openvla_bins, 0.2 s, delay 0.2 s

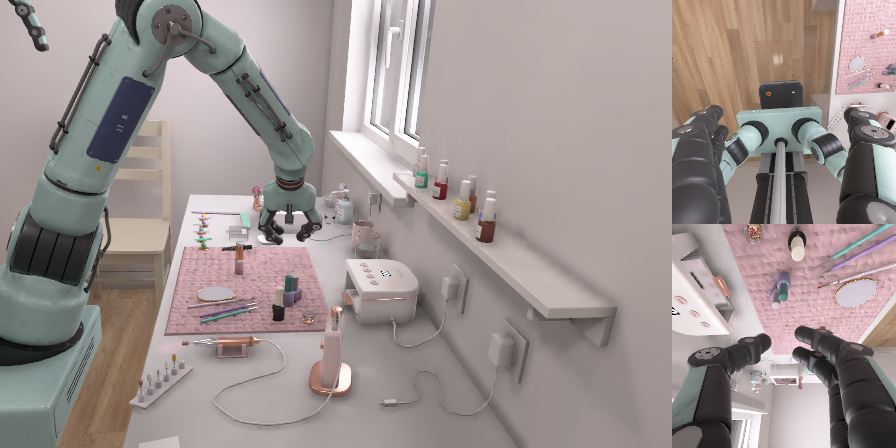R -110 23 1268, -8 63 77, -100 -7 -4, 29, tips 0 -28 176, 15 23 177, -15 23 177. L -666 -358 1040, -7 94 32, 98 1 19, 152, tips 0 92 177, 15 -91 178, -15 -91 178. Camera 629, 7 -95 -32

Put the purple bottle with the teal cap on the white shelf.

130 135 131 129 127 128 51 128 128 128 128 128 128 128 128 128 128 128 128 128 128 128 255 128 128 128 128 128 128 128 128 128
